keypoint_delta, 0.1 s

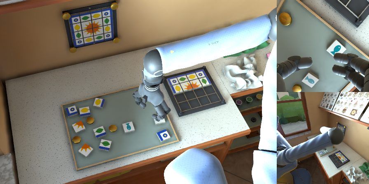R 64 1295 837, 0 100 1, 78 1 -62, 45, tips 0 -35 159, 15 33 160, -15 33 160. Base. Camera 1358, 1 81 59, 100 -1 0

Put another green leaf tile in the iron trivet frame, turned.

R457498469495501492502500502t500500500i500500500m500500500 B500500500
